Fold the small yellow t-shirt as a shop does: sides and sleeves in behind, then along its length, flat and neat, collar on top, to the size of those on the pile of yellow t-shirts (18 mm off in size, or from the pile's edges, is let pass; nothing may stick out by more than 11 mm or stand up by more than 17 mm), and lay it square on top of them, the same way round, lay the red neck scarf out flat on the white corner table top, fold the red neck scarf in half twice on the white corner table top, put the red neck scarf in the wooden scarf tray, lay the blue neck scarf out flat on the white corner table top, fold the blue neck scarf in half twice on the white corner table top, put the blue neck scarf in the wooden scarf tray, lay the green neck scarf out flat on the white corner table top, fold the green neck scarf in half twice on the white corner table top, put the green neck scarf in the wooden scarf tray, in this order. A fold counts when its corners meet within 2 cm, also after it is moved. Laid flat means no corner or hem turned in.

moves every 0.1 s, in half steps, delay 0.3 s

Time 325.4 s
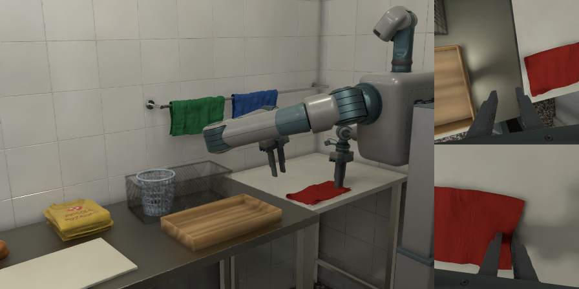C512 R640665751492599494579510560020e729599740 L560628692517598512579479558037e498569616

R491504491496500504494
R489504489498500504494
R493504491498500502495
hold
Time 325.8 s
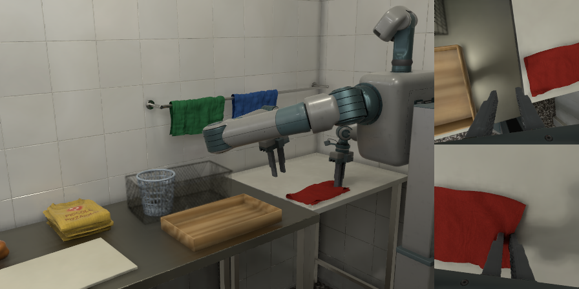C512 R639665751491599493579512560013e729600740 L560628692517598512579479558037e498569616

R499504494
R500498496
R499492494500500500500
R498484494
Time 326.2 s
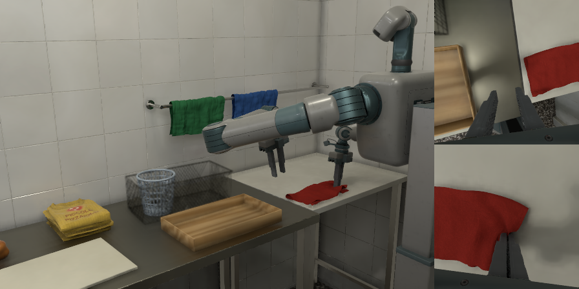C512 R638665750489599492579514560002e729600740 L560628692517598512579479558037e498569616

R498476494
R498478496
hold
hold
hold
